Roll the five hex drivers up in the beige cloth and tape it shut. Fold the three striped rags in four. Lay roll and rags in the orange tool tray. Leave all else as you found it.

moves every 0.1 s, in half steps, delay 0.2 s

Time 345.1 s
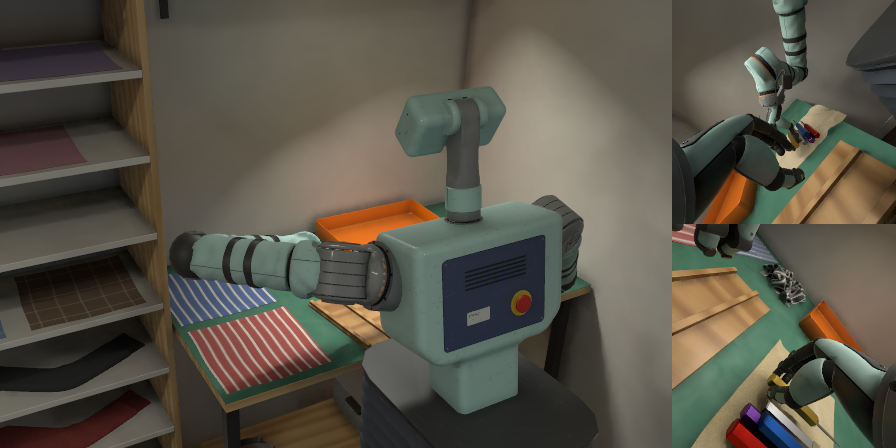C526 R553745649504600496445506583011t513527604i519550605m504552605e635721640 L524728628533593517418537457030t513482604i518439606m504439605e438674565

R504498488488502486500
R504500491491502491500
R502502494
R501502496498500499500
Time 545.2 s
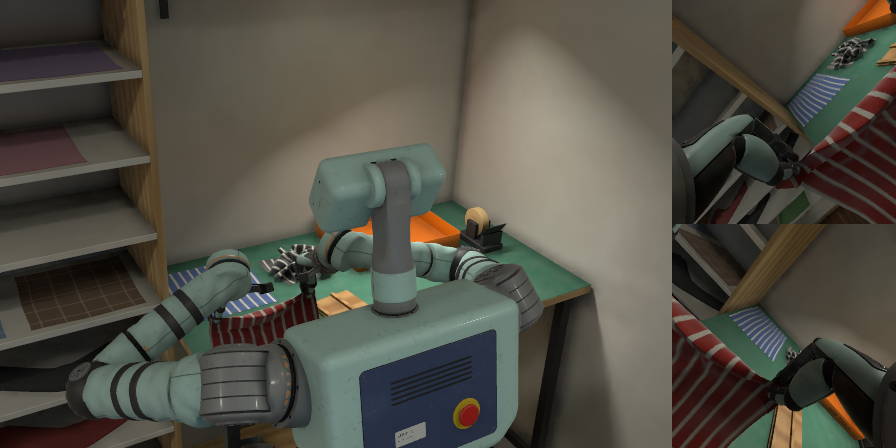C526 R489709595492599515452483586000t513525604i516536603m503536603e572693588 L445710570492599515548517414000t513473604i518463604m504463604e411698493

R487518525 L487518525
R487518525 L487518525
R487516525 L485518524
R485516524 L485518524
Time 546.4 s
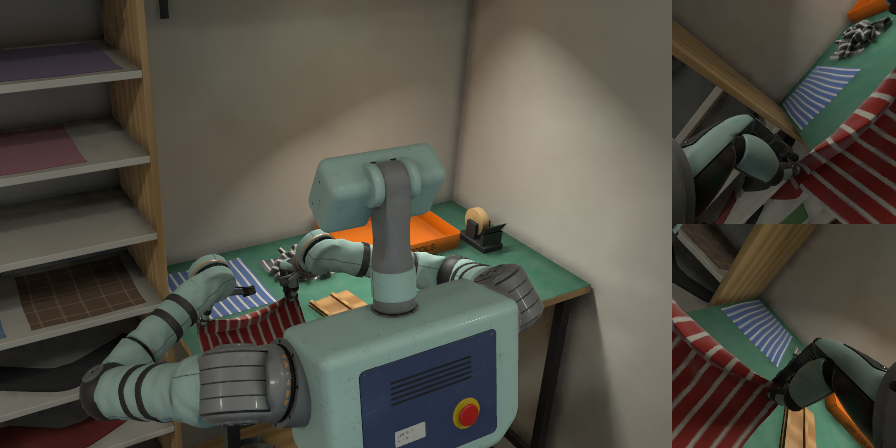C526 R479723611493599513452485587000t513525604i516536603m503536603e568696587 L435723586493599512547514413000t513473604i518463604m504463604e415700496

R490516517497500498500 L491516516497500498500
R491516516496500499500 L491516516497500498500
R492514514 L491514516497500498500
R495510511498500499500 L495510511
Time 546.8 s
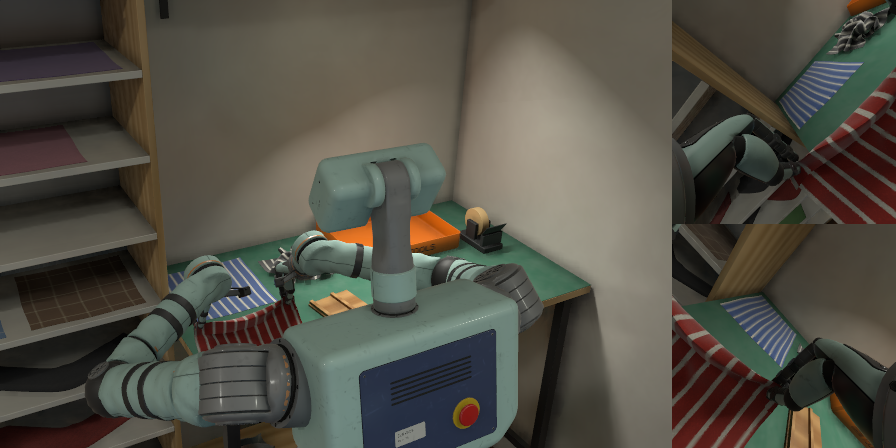C526 R477728616495599509452490587000t513525604i516536603m503536603e564696586 L433728591495599509548511413000t513473604i518463604m504463604e417700499

R497506508 L498504506
L499500502500500500500
hold
hold
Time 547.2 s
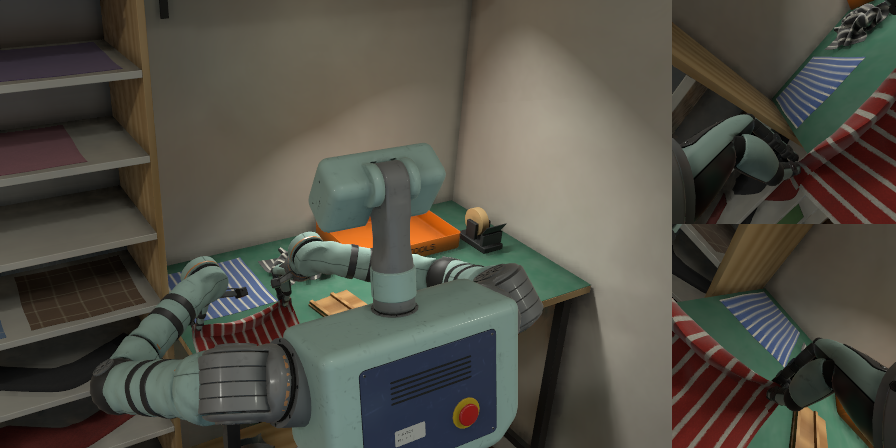C526 R476730618496600508452491587000t513525604i516536603m503536603e563696586 L431730594496600508548509413000t513473604i518463604m504463604e418700500

hold
R503492492 L505492493
R506486487502500501500 L506486487502500501500
R512480479503500502500 L511478478503498502500
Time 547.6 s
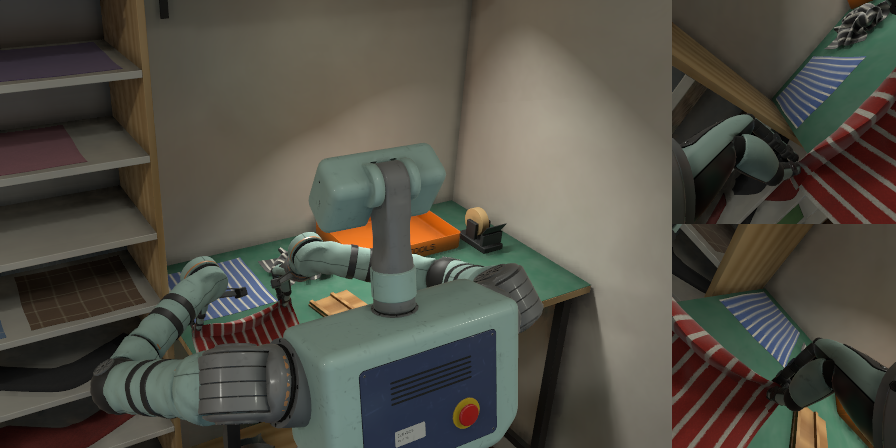C526 R476730618496600508452491587000t513525604i516536603m503536603e563696586 L432730593496600508548509413000t513473604i518463604m504463604e417700500

R515474472503500502500 L515472472503498502500
R518470468503500502500 L518468468503500502500
R518468468503500502500 L519468467505500503500
R519468467503500502500e514492505 L519468467505500503500
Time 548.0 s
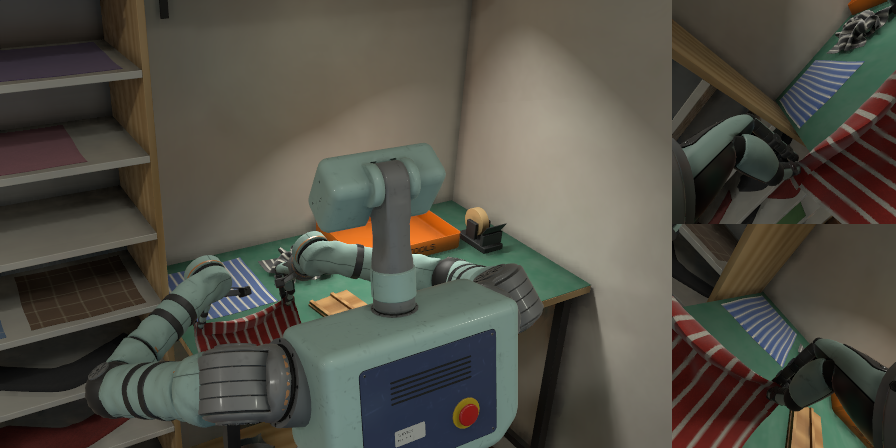C526 R479725612494599511452488587000t513525604i516536603m503536603e567697586 L434725588494599511548512413000t513473604i518463604m504463604e416701497

R519470467503500502500 L518466468503500502500
R516470467504500501500 L518466468503500502500
R518470468504500501500 L518468468
R518468468 L518468468502500501500e491488496
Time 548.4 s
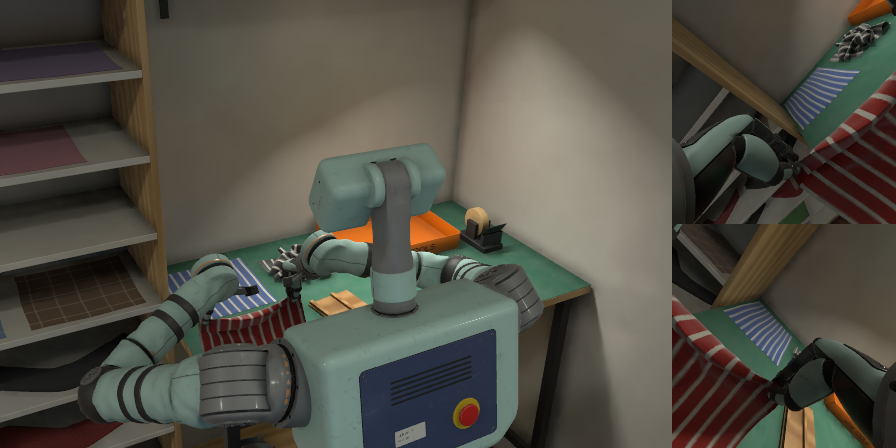C526 R482720606492599513452484586000t513525604i516536603m503536603e570696587 L438719582492599514548516414000t513473604i518463604m504463604e414701495

R515468469 L516466470
R514470470500500500500 L515468472
R515470472 L514468470
R515468472 L514466470
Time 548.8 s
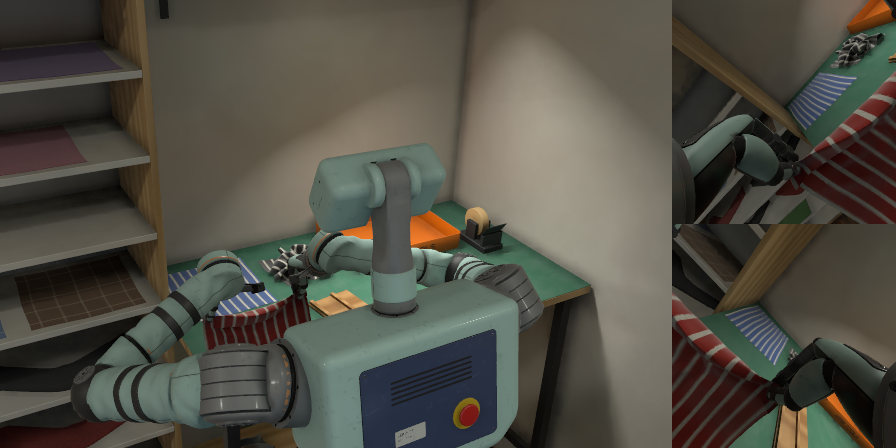C526 R486713599491598515452483586000t513525604i516536603m503536603e571694588 L442712575492598516548518414000t513473604i518463604m504463604e412698493

R515468472 L515466472
R515470472 L515466472
R514470470 L514468473
R512470472 L514468473
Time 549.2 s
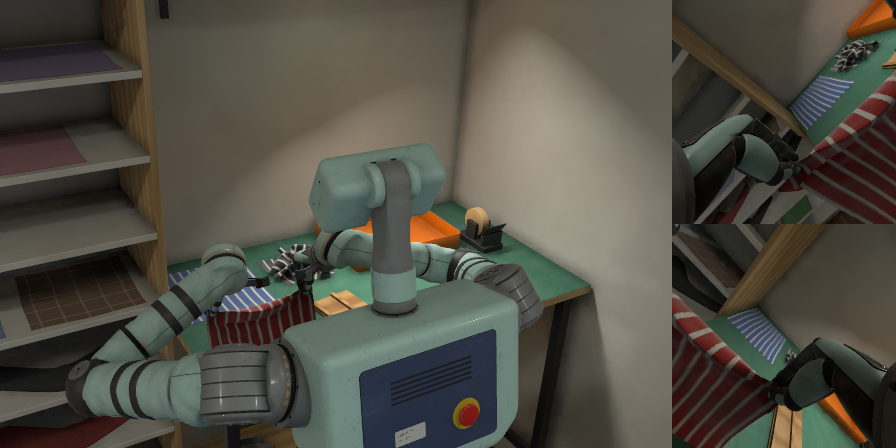C526 R488707594491598515452482586000t513525604i516536603m503536603e571692588 L444706569492598516548518414000t513473604i518463604m504463604e410696493

R510472475 L513470475
R508476479 L508474479
R507480480 L506476482
R504482483 L506480485
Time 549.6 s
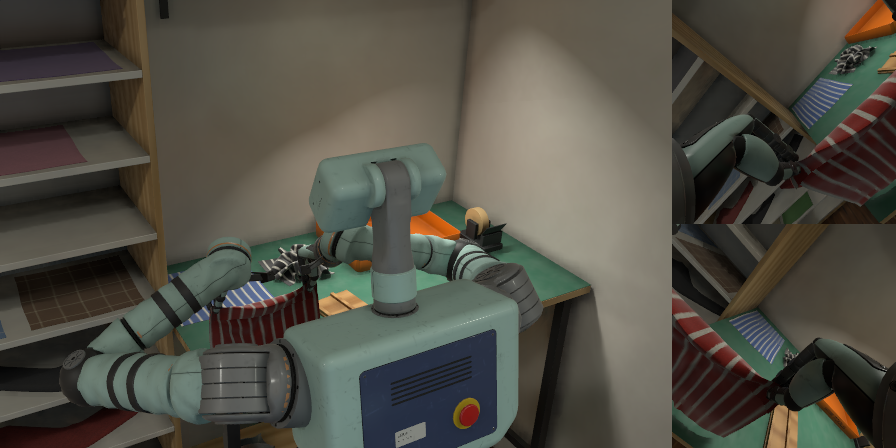C526 R491701588491598515452482586000t513525604i516536603m503536603e570687590 L447699563491598516548518414000t513473604i518463604m504463604e408690494

R505484486 L505482486
R503488490 L504486488
R501492491 L503490492
hold
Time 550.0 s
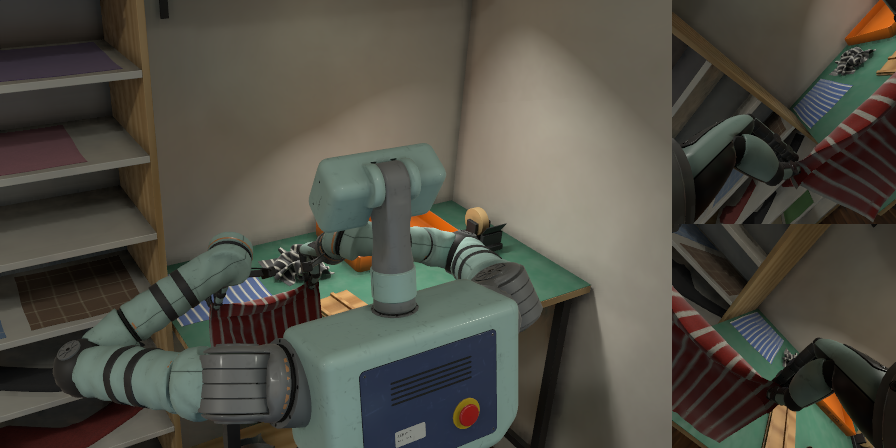C526 R491698585491598515452483586000t513525604i516536603m503536603e569683591 L447696561492598515548518414000t513473604i518463604m504463604e407686493

hold
L501496498
hold
hold
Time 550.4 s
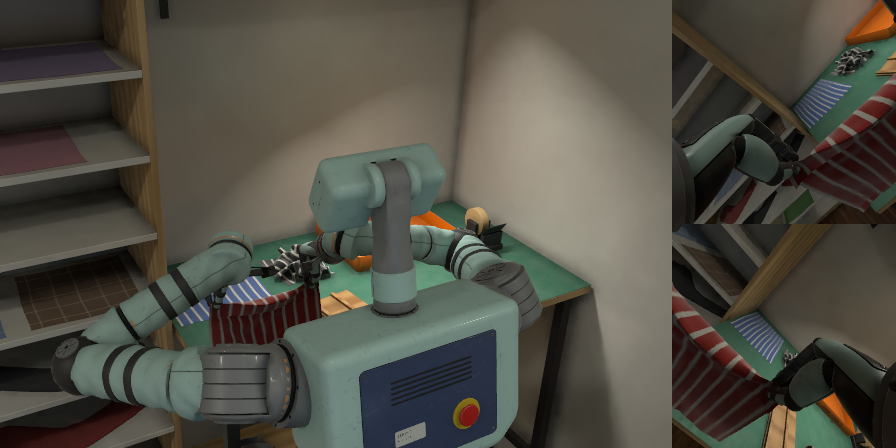C526 R491698585492598515452483586000t513525604i516536603m503536603e569683591 L447695560492598515548517414000t513473604i518463604m504463604e406685493

hold
hold
hold
hold
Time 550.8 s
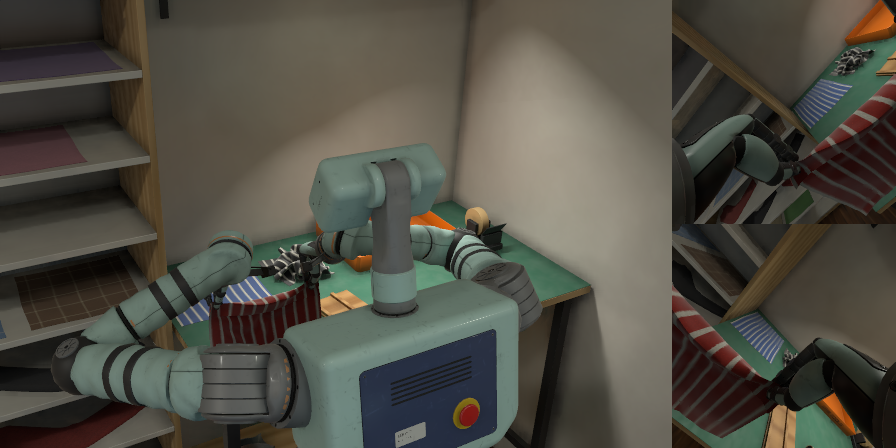C526 R491698585492599515452483586000t513525604i516536603m503536603e569683591 L447695560492598515548517414000t513473604i518463604m504463604e406685493

hold
hold
hold
hold
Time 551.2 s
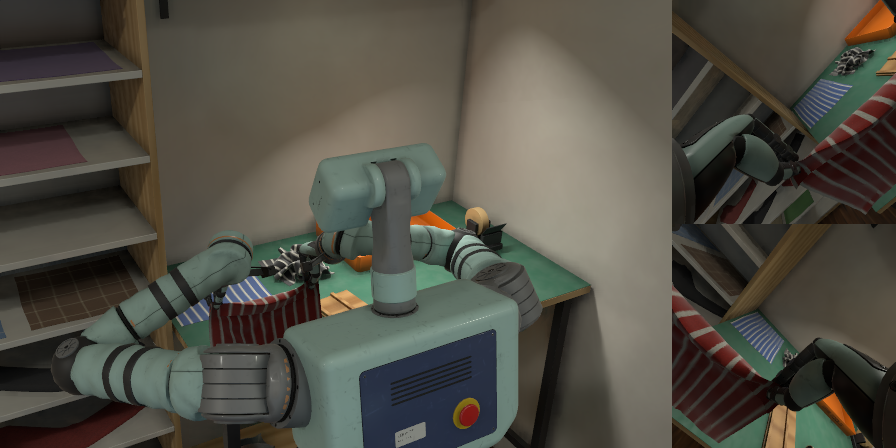C526 R491698585492599515452483586000t513525604i516536603m503536603e569683591 L447695560492598515548517414000t513473604i518463604m504463604e406685493

hold
R501498498 L501500498
R500502500 L500502500
R499506504 L498506503
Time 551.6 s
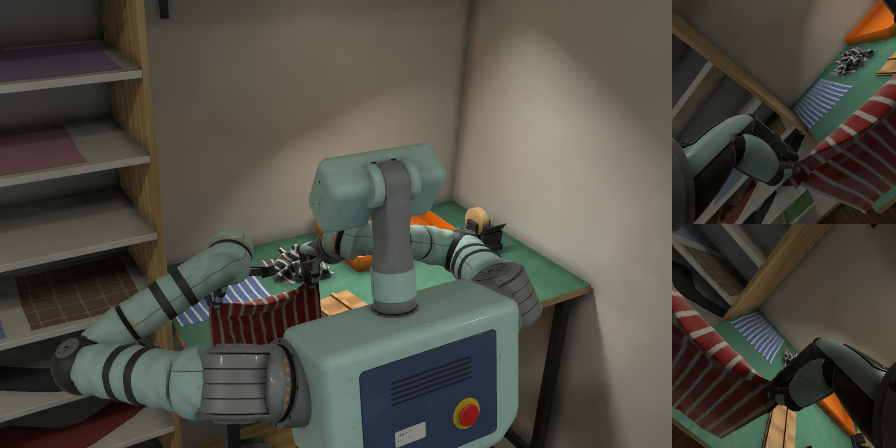C526 R491698585492599515452483586000t513525604i516536603m503536603e569683591 L447696561492598515548517414000t513473604i518463604m504463604e406685493

R498510506 L498510506e509526501
R498512506 L497514508
R496512509 L497514508
R495512511 L493512510
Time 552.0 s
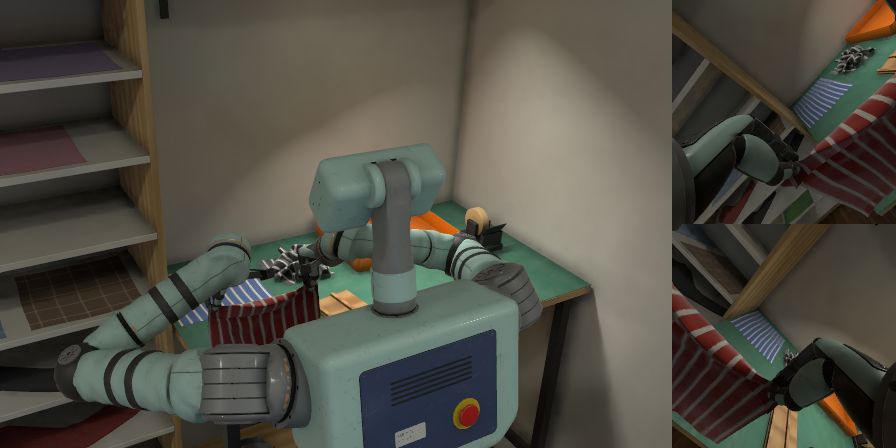C526 R491701586492599515452483586000t513525604i516536603m503536603e569685591 L447698562492599515548517414000t513473604i518463604m504463604e407688493

R494512513 L492512514
R491510516 L492512519
R489510519 L489512522
R489512519 L488512521
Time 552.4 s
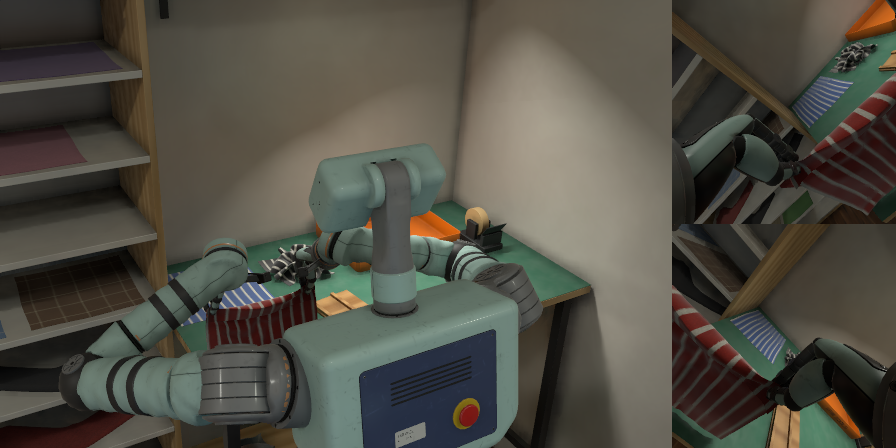C526 R489704590492599515452483586000t513525604i516536603m503536603e569689589 L444702566492599515548517414000t513473604i518463604m504463604e409693493

R489512519 L488514521
R488514521 L489516522
R489518522500500500500 L489520522500500500500
R491522520498500499500 L488522521498500499500
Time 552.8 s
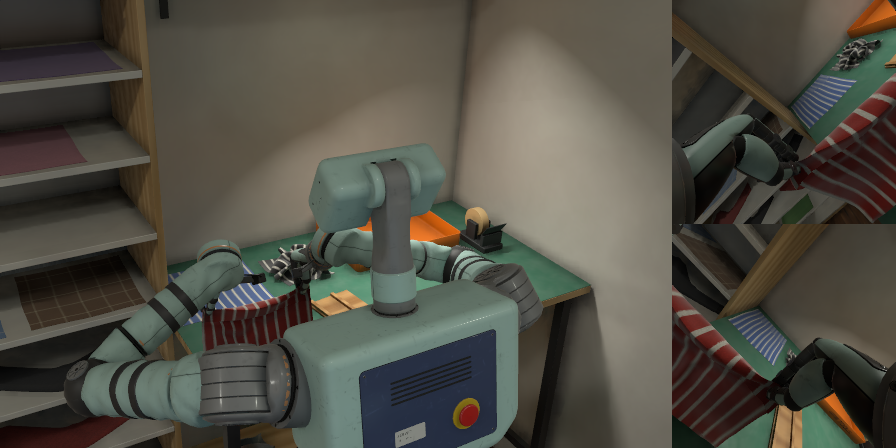C526 R486707594492599515452483586000t513525604i516536603m503536603e569691589 L442705570492599515548517414000t513473604i518463604m504463604e410695493

R489522519 L488524521
R488522521498500499500 L489524522498500499500
R489522522 L489524522
R491522520497500500500 L487524522498500499500
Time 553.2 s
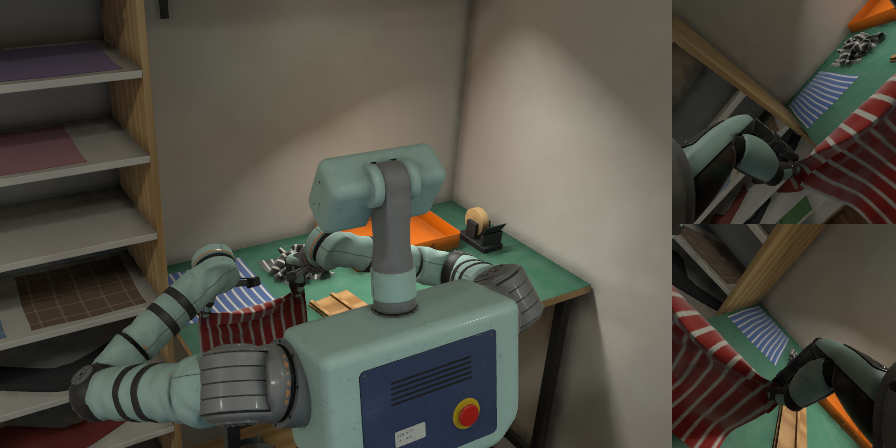C526 R483713600493599513452485586000t513525604i516536603m503536603e568694588 L438712576493599513548515414000t513473604i518463604m504463604e412699493

R489522519497500500500 L487524522
R489524519498500499500 L489524522498500499500
R489524522498500499500 L489526522
R489524522 L487524522498500499500
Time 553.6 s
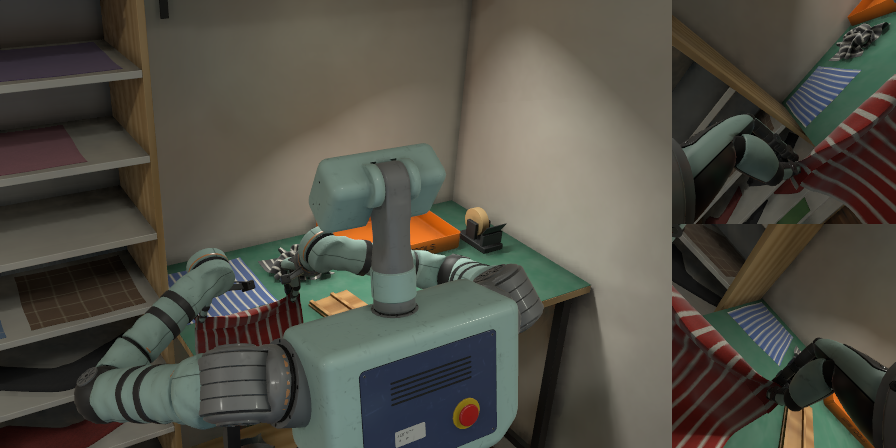C526 R480719605494599511452487587000t513525604i516536603m503536603e567696587 L435718582494599511548513413000t513473604i518463604m504463604e414700495

R489522519497500500500 L487524522
R489522519 L489524522498500499500
R489522519498500499500 L489524522
R491522520498500499500 L489522522498500499500
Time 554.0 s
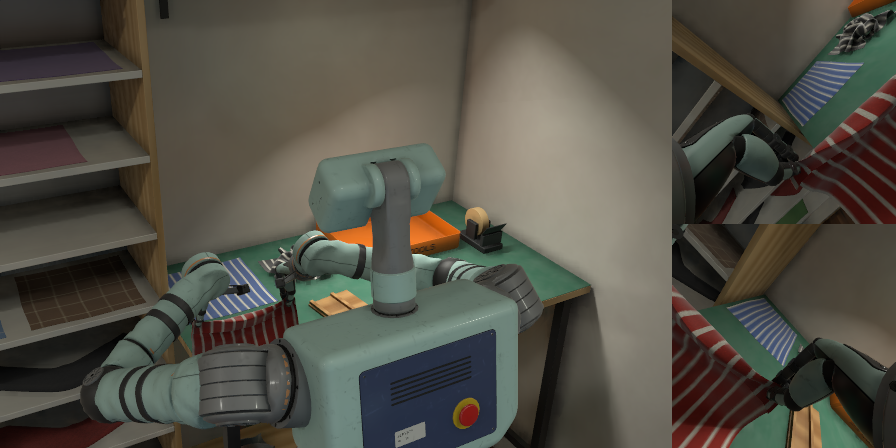C526 R477725610495599509452489587000t513525604i516536603m503536603e565697586 L432725587495599509548511413000t513473604i518463604m504463604e415701496

R492520519 L489520519
R492514514500500500500 L492516514
R494508508 L496508509500500500500
R499502502500500500500
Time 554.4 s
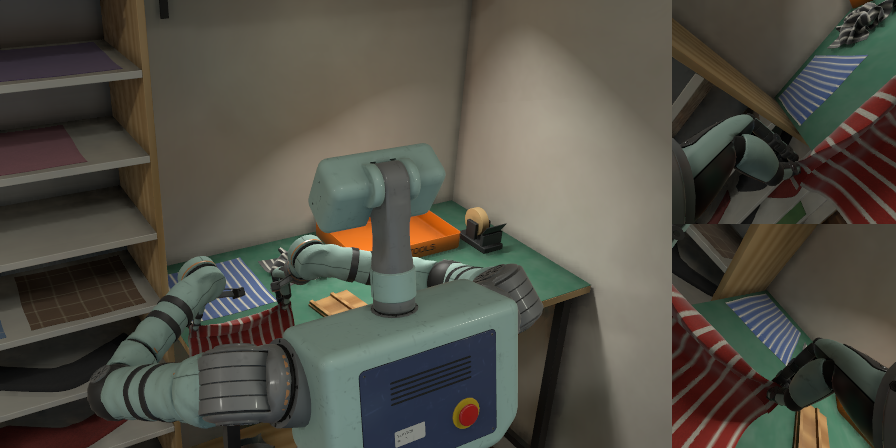C526 R475730614496600508452491587000t513525604i516536603m503536603e563698585 L430730592495600508548509413000t513473604i518463604m504463604e417702498

L501498498
hold
hold
hold
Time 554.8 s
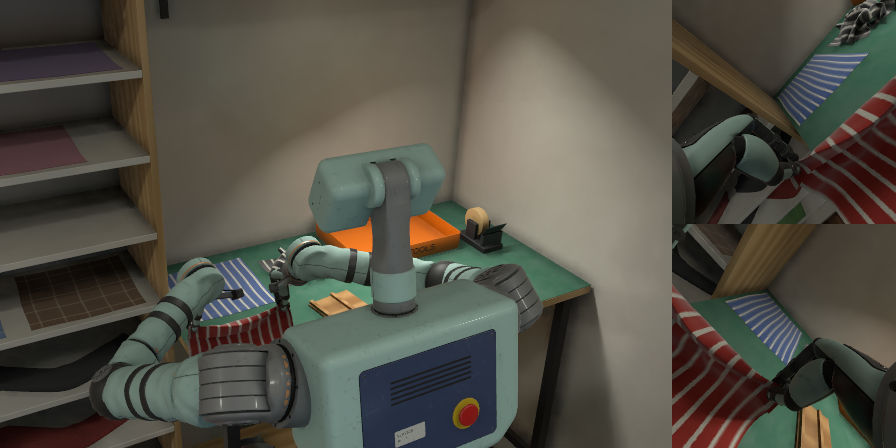C526 R475731615496600508452491587000t513525604i516536603m503536603e563698585 L430731592495600508548509413000t513473604i518463604m504463604e417702499

R501500498 L502500497
R503506500 L505504496
R504512498 L507510493
R507516497498500499500 L510516490498498499500
R509516494 L512518486
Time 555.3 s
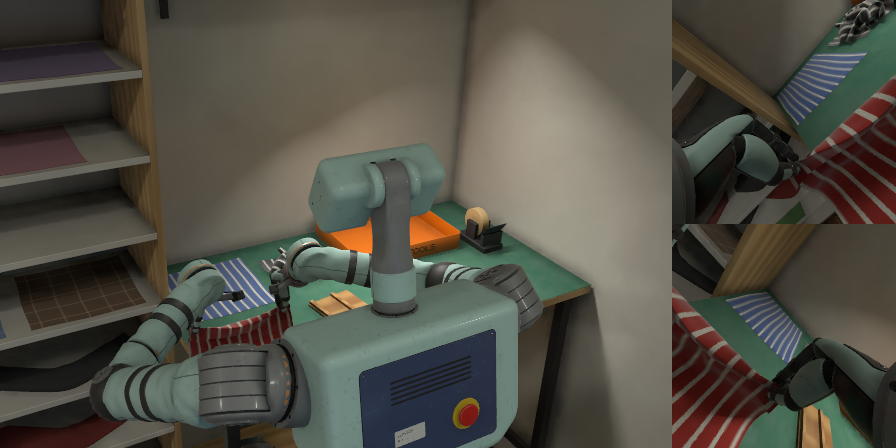C526 R475733615496600508452491587000t513525604i516536603m503536603e563699585 L430732592495600508548509413000t513473604i518463604m504463604e418703498

R510514490497500500500 L514516483498500499500
R512512484496500499500 L517512480497500498500
R515510479497500498500 L519512477495500497500
R516510477495500497500 L518510474495500497500
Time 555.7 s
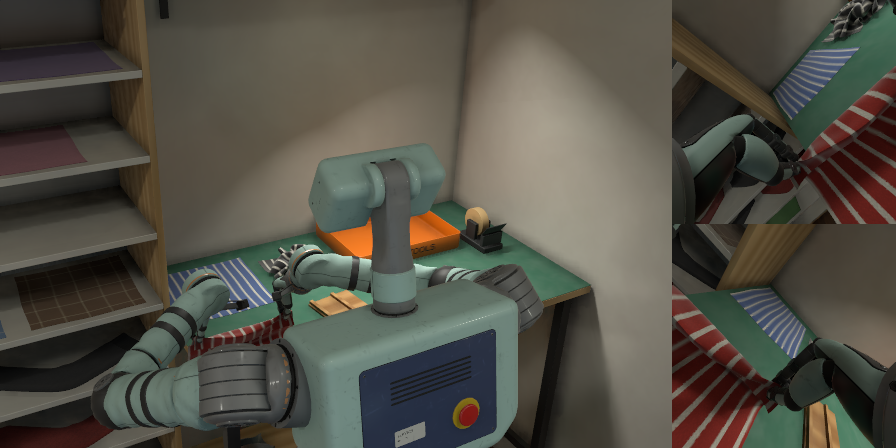C526 R477737613497600506452494587000t513525604i516536603m503536603e565701584 L433736588497600506549507413000t513473604i518463604m504463604e418706496

R516510477495500497500 L518508474495500497500
R516508477497500498500 L517508476
R516506477496500499500 L517506476496500499500
R516506477 L518506474
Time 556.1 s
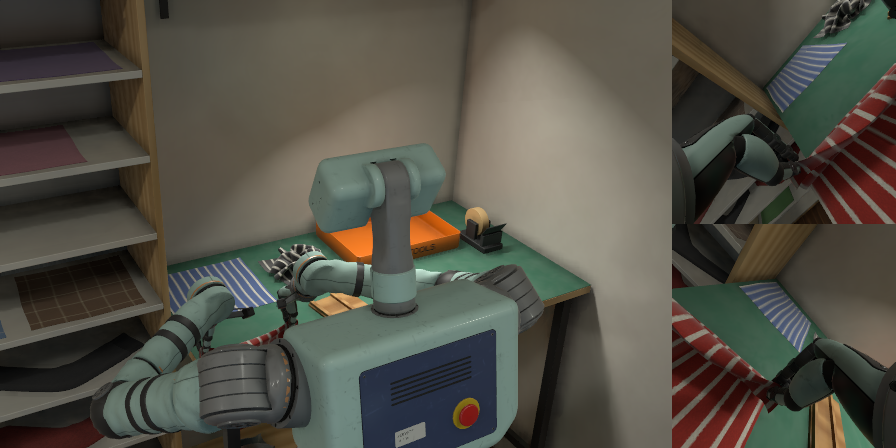C526 R481740608499600503451497587000t513525604i516536603m503536603e568703583 L437739583499600503549503413000t513473604i518463604m504463604e418708494

R516504477498500499500 L517506476498500499500
R516504474 L516506474
R516504474e511502498 L516504474e496504488
R515504476 L516504474
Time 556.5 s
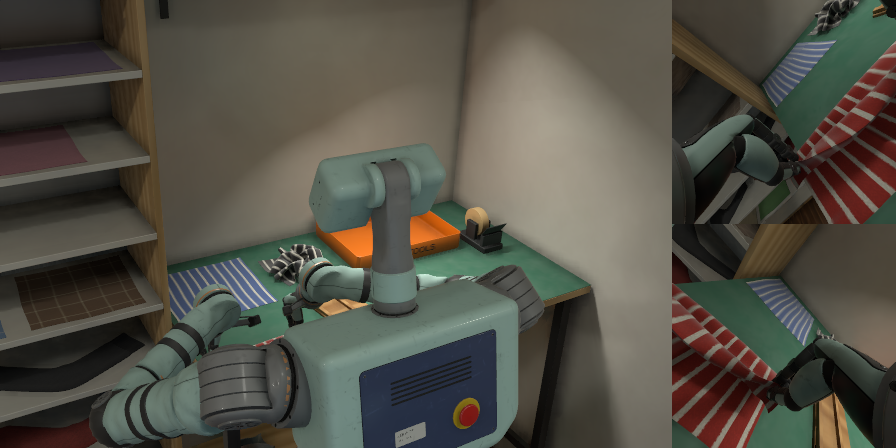C526 R484742603499600501452498587000t513525604i516536603m503536603e571705582 L441741578499600502549502413000t513473604i518463604m504463604e418711491

R515504476 L515504476
R517504476 L515506476
R517504476 L517506476
R515504476 L517504476
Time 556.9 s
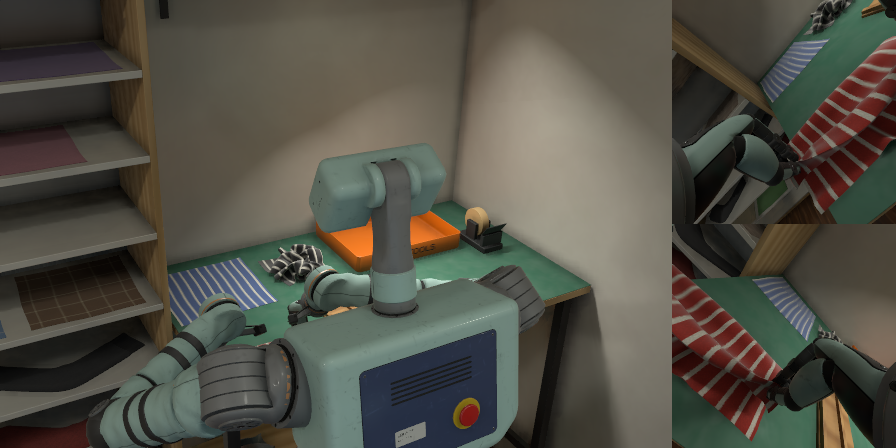C526 R487743598499600501451498587000t513525604i516536603m503536603e574707582 L444743572499600502549502413000t513473604i518463604m504463604e418712487

R513504478 L513504478
R512500484 L510502483
R507500490 L508500489
R503500492
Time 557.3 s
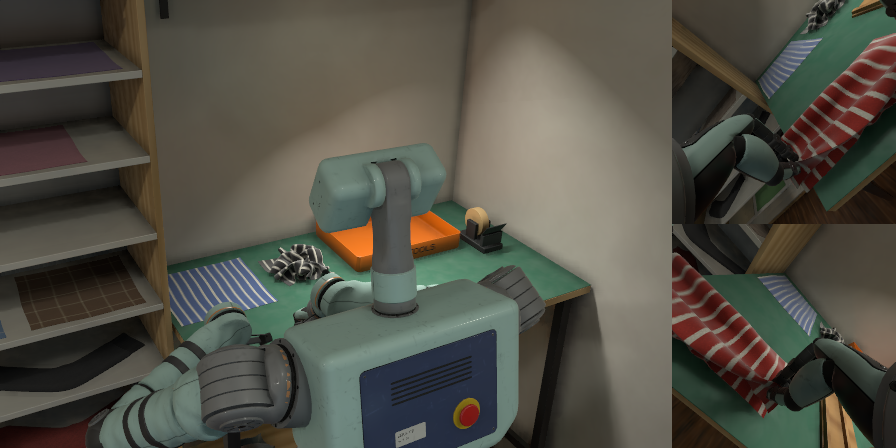C526 R490744594499600501452498587000t513525604i516536603m503536603e576709580 L447744568499600501549502413000t513473604i518463604m504463604e418714485

hold
R501496498
hold
hold
hold
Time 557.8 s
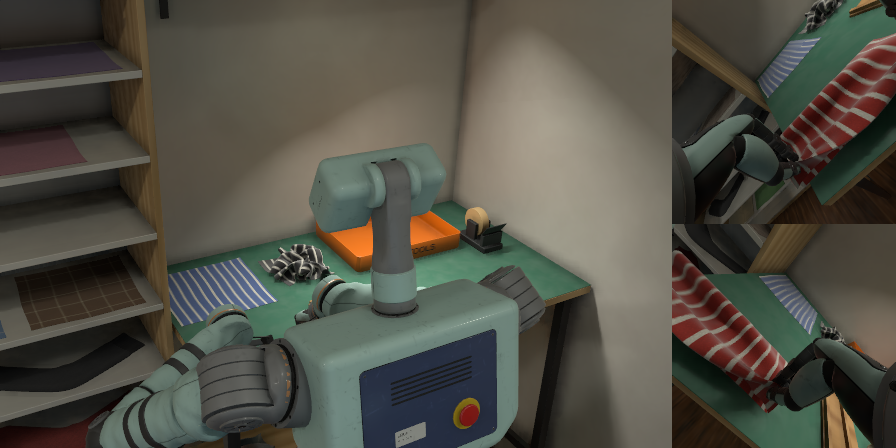C526 R490745593499600501451499587000t513525604i516536603m503536603e577709580 L447744567499600501549501413000t513473604i518463604m504463604e419715484

R501500498 L502500497
R502504497 L502504497
R503506495 L502508494
R503508495 L502508494
R502510494 L503510495502502501500
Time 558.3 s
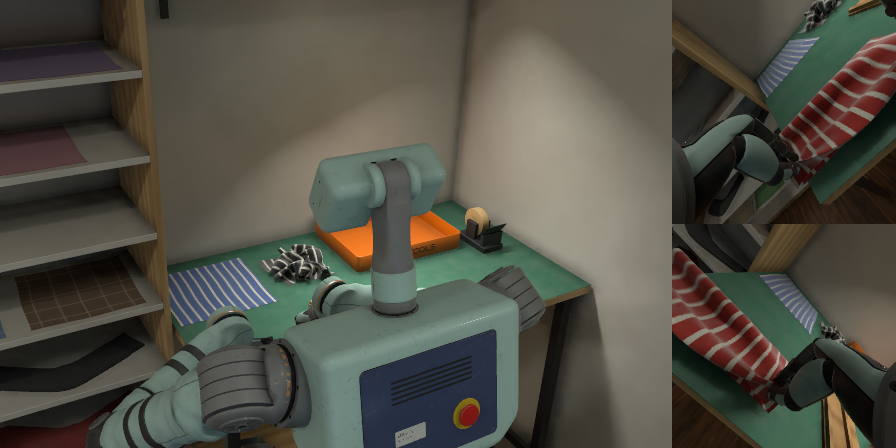C526 R491746593499600501452499587000t513525604i516536603m503536603e577709580 L447746567499600501549501413000t513473604i518463604m504463604e419715484

R502510494 L503510495
R501508498 L502508497
R502506501 L501506498
R498504503502500501500 L498504503
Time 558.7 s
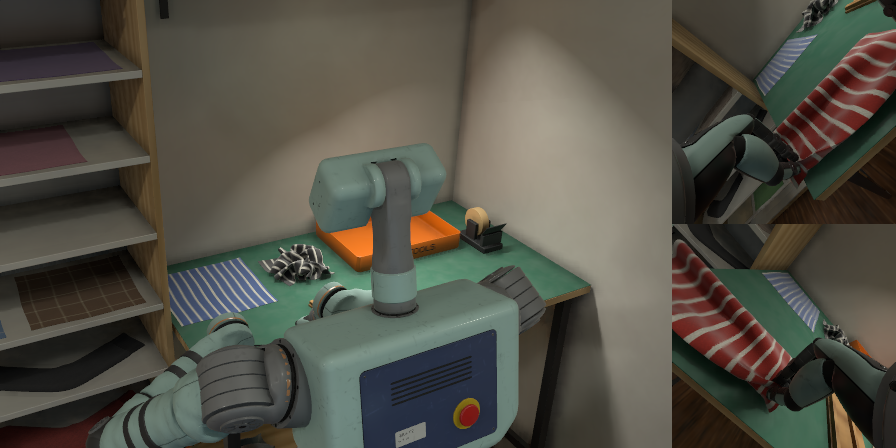C526 R491749592499600501452499587000t513525604i516536603m503536603e577711579 L448749566499600502548502413000t513473604i518463604m504463604e419716483

R495502507 L495502507
R496500509 L496500509
R496500509 L496500509
R497500508 L494502508
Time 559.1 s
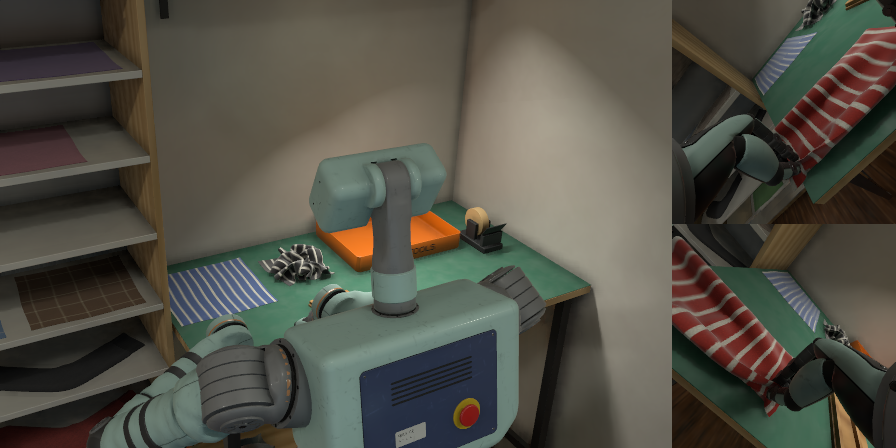C526 R490750594499600502452498587000t513525604i516536603m503536603e577711579 L447750568499600502548502412000t513473604i518463604m504463604e419716483

R497500508 L495502507
R496500509 L497500508
R495500507 L497500508
R497500505 L497500505
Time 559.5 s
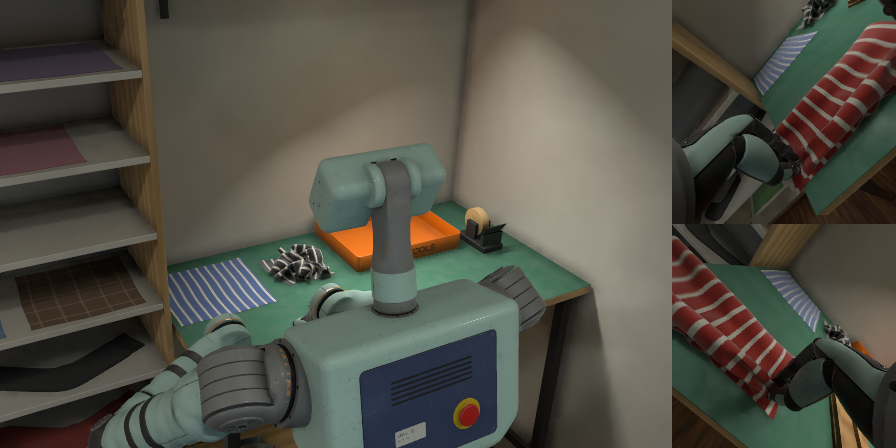C526 R489751596499600502452498587000t512525604i516536603m503536603e576710579 L446751570499600502548502412000t513473604i518463604m504463604e420716484

R498500503 L498498503
L499498502t502484495
R500500500 L500500500
hold
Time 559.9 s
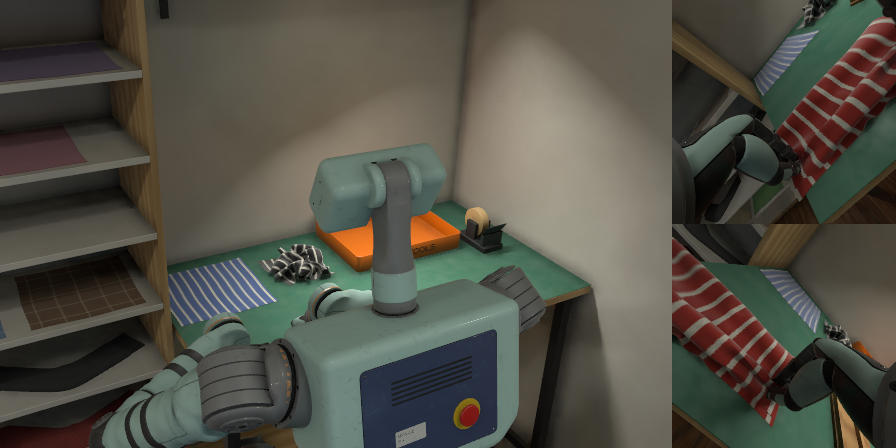C526 R488751597499600502452498587000t512525604i516536603m503536603e575710579 L445751571499600502548502413000t513473604i518463604m504463604e420715485

R501498498
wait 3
Lt502485495i498508496m500502499
Rt501506498i501502500m500508502 Lt501494498i500497500m500493501
Rt500490501i502525505m498525504 Lt500511501i501476504m499478503
Rt500478500i502539503m500536503 Lt500524501i500463502m500465502
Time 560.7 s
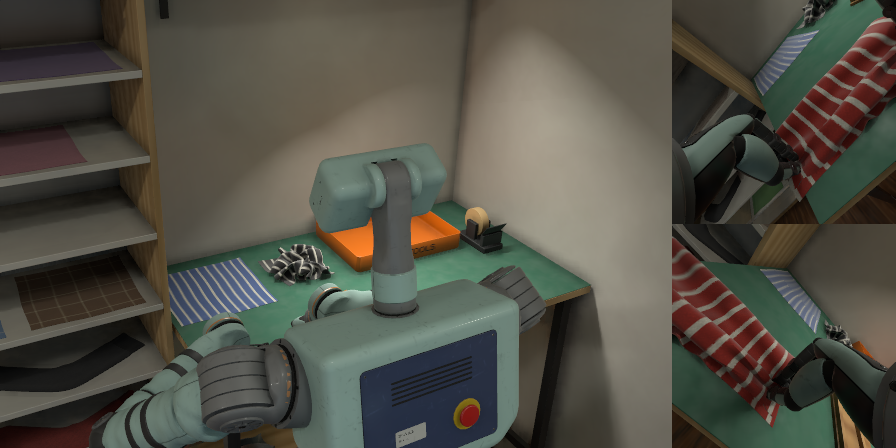C526 R488751597499600502452498587000t512525604i516536603m503537604e575710579 L445751571499600502548502413000t513473604i518462604m503461604e420716485

Rt500476500i501535501m501533500 Lt500527500i500472501m500471500
Rt500479499i500524497m502525498 Lt500523498i498477497m501478498
Rt500486498i500517495m502516496 Lt500516497m501483496
Ri500508497m501508498 Lt500511498i499491498m501486497
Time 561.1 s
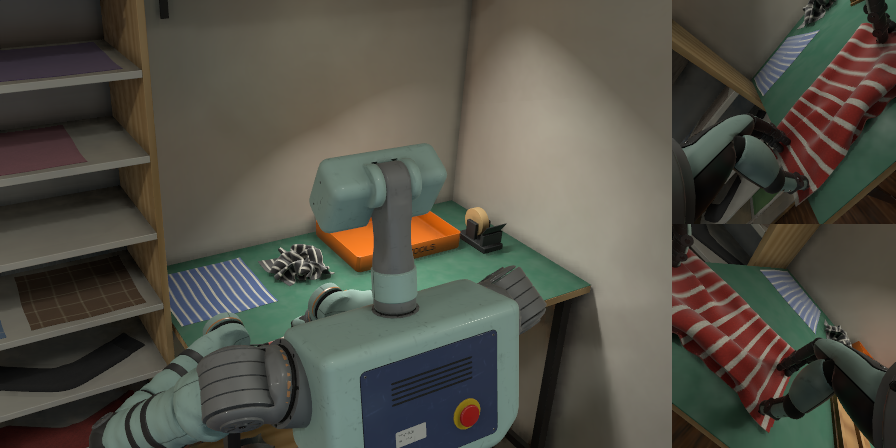C526 R488751597499600502452498587052t513506605i518569608m503572606e575710579 L445751571499600502548502413050t513493605i519430607m503430606e420716485

Rt500499500i500502500m500500501 Lt501501500i500499500
Rt500510501i500494501m499494501 L501496498t500495501i500502501m500502501
Rt501517501i500491501m499492501 Lt500493502m499507503
Rt501519500i500489500m500492500 Lm499508502
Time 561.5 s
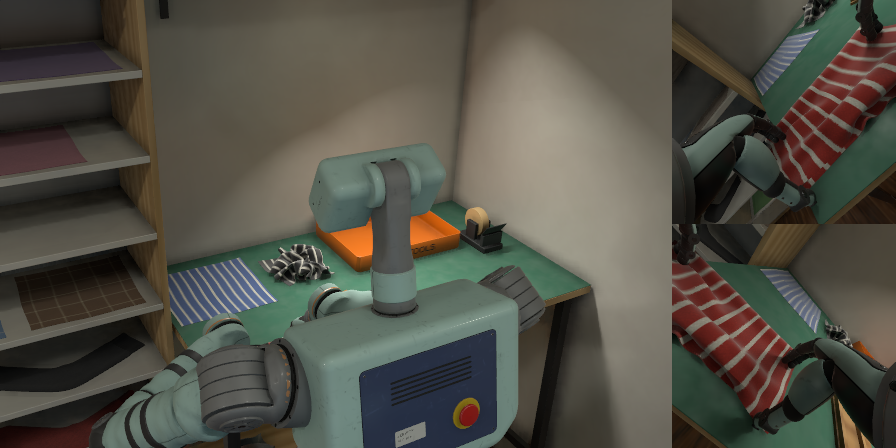C526 R488752597499600502452498587068t512499604i518578605m504580605e575710579 L445751571499600502548502413072t513503604i517422605m504415603e420716485

Rm500494500
Ri500494500m500493500 Lm500501500
Ri500496500m500494500 Lt500493500i500504500m500501500
Rt500501500m500495500 Lt500487500i500508500m500503500
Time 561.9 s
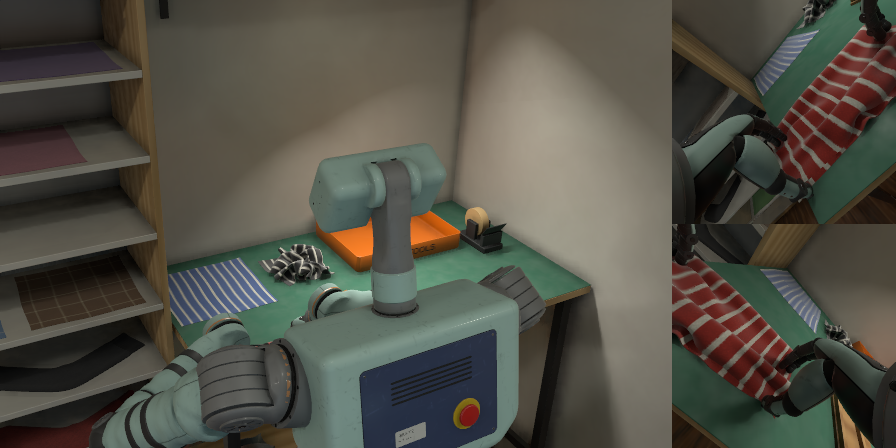C526 R488752597499600502452498587040t513516604i518567605m504571605e575710579 L445751571499600502548502413063t513498605i517423605m503422605e420716485

Ri500498500m500496500 Lt500485499i500510500m500505500
Lt500490499m500506500
Rt499499500m500498500 Li500506500m500507500
Rm500498500 Lm500507500
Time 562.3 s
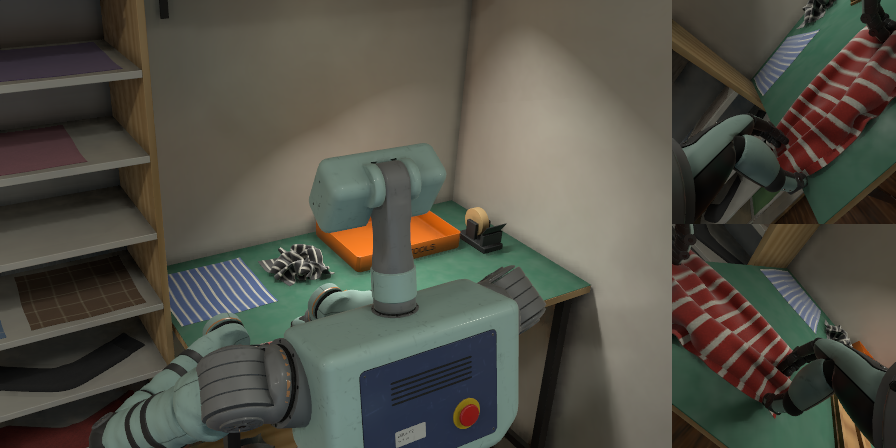C526 R488752597499600502452498587035t513517604i518564605m504566605e575710579 L445751571499600502548502413043t513485604i517433605m503426605e420716485

Li500503500m500506500
Lm500505500
Li500502500
Lm500503500
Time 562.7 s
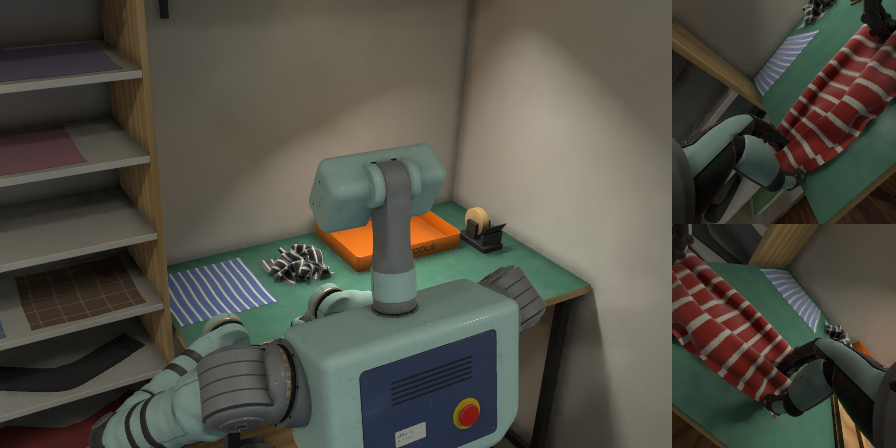C526 R488752597499600502452498587035t513516604i518564605m504564605e575710579 L445751571499600502548502413036t513483604i517436606m503432605e420716485

Lt500501500
hold
Lm500502500
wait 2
R501496498t500499500 Lt500501500m500501500
R501494498t500498500i500501500m500501500 L501496498t500502500i501498500
R501492498t500496500i500502500m500502500 L501494498t500504500i501496500m500499500
R501492498m500503500 L501492498i500496500
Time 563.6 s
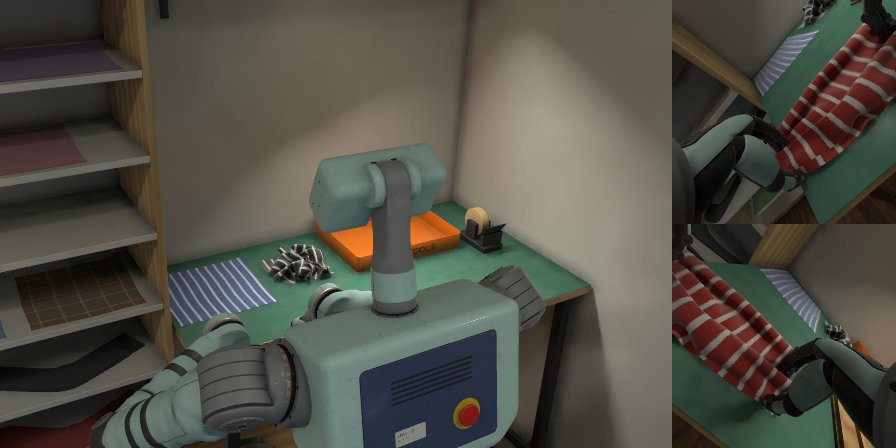C526 R488751597499600502452498587036t513515604i518564605m504564605e575710579 L445751571499600502548502413036t513484604i517438605m503434605e420716485

R501490498i500502500 L501490498
R501490498 L501490498
R501490498 L501488498
R500488497 L503486500
